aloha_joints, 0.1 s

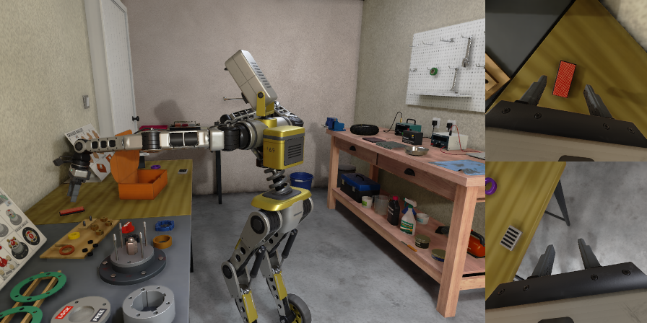R joints 106 32 -109 101 -108 67 -106, 541 -116 119, 50 0 -87, 0 -100 0, 45. L joints 92 61 -108 27 -90 71 -130, 448 721 68, 5 34 -94, 99 -15 0, 72. Torso joints 387. Base. Camera -903 1073 514, 69 -68 -24, -70 -71 -1
[1.608, 1.058, -1.885, 0.471, -1.578, 1.232, -2.262, 0.65, 1.855, 0.563, -1.903, 1.770, -1.879, 1.171, -1.843, 0.41, 0.387, 0.000, 0.000, 0.000]

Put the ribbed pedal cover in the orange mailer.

[1.544, 1.054, -1.869, 0.453, -1.549, 1.184, -2.285, 0.65, 1.855, 0.561, -1.903, 1.768, -1.878, 1.172, -1.843, 0.41, 0.387, 0.000, 0.000, 0.000]
